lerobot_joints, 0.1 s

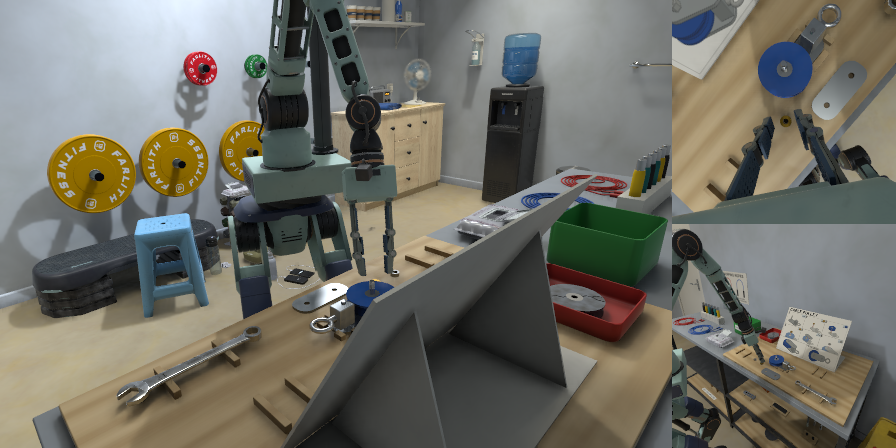R joints -4 25 9 129 -56 14 -102, 477 58 63, 32 -7 -94, -22 -98 0, 38. Torso joints 343. Base. Camera 1168 -242 424, -89 29 -35, 32 95 -4
{"j1.pos": -4.0, "j2.pos": 25.5, "j3.pos": 9.0, "j4.pos": 129.4, "j5.pos": -56.3, "j6.pos": 13.7, "j7.pos": -102.2, "grip.pos": 28, "t1.pos": 343.0, "forward.pos": 0.0, "left.pos": 0.0, "turn_left.pos": 0.0}

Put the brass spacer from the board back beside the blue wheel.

{"j1.pos": -4.2, "j2.pos": 25.7, "j3.pos": 8.8, "j4.pos": 129.3, "j5.pos": -56.4, "j6.pos": 13.6, "j7.pos": -102.0, "grip.pos": 27, "t1.pos": 343.0, "forward.pos": 0.1, "left.pos": -0.1, "turn_left.pos": 0.0}
